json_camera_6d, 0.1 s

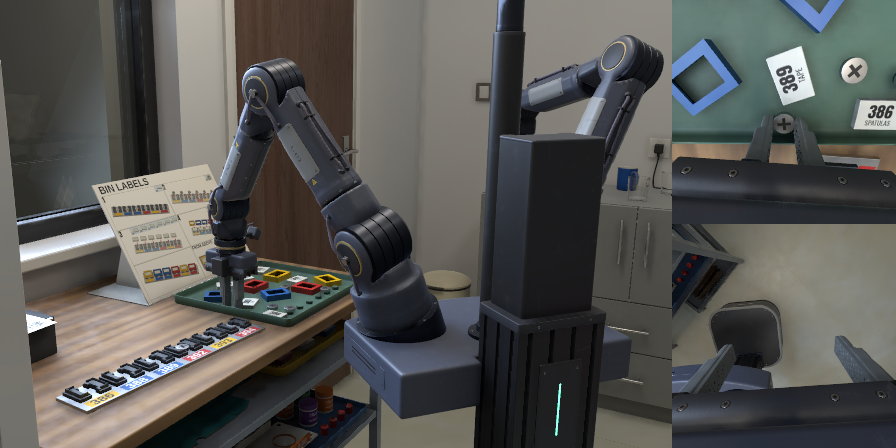R 433 -61 1652, 0 98 22, 94 -7 34, 110. L -227 176 1507, 0 98 22, 83 12 -54, 23. Base. Camera 523, 0 -98 -22
{"right": {"position": [0.433, -0.061, 1.652], "rotation": [-0.345, -0.204, 0.916, 0.939, -0.072, 0.337], "gripper": 0.110}, "left": {"position": [-0.227, 0.176, 1.507], "rotation": [0.558, -0.177, 0.810, 0.830, 0.124, -0.545], "gripper": 0.023}, "base": [0.000, 0.000, 0.000]}

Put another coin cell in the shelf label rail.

{"right": {"position": [0.433, -0.061, 1.652], "rotation": [-0.345, -0.205, 0.916, 0.939, -0.072, 0.337], "gripper": 0.110}, "left": {"position": [-0.226, 0.165, 1.505], "rotation": [0.558, -0.177, 0.811, 0.830, 0.123, -0.545], "gripper": 0.015}, "base": [0.000, 0.000, 0.000]}
